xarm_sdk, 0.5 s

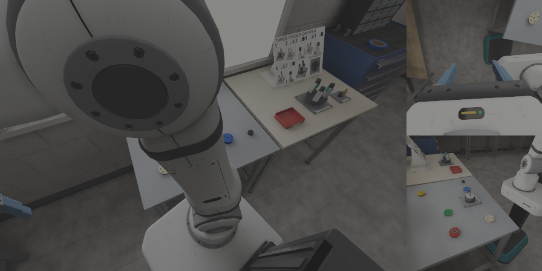R 279 371 378, 0 0 -100, 0 -100 0, 83. Camera -20 103 755, 46 -38 -80, -64 -77 0
arm.set_servo_cartesian([279.5, 371.4, 378.5, 180.0, 0.0, 0.0])
arm.set_gripper_position(642)

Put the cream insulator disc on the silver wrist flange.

arm.set_servo_cartesian([346.0, 272.7, 336.6, 180.0, 4.6, -4.1])
arm.set_gripper_position(618)
